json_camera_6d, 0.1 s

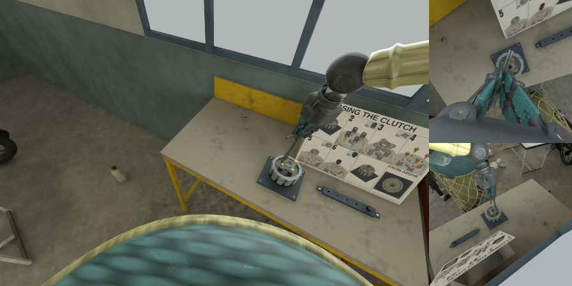R 292 -35 608, -3 52 85, 32 81 -48, 8. Base. Camera 729, 0 -63 -77
{"arm": {"position": [0.292, -0.035, 0.608], "rotation": [0.947, -0.256, 0.193, 0.319, 0.815, -0.484], "gripper": 0.008}, "base": [0.000, 0.000, 0.000]}

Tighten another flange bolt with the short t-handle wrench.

{"arm": {"position": [0.290, -0.041, 0.614], "rotation": [0.947, -0.253, 0.198, 0.320, 0.791, -0.522], "gripper": 0.000}, "base": [0.000, 0.000, 0.000]}
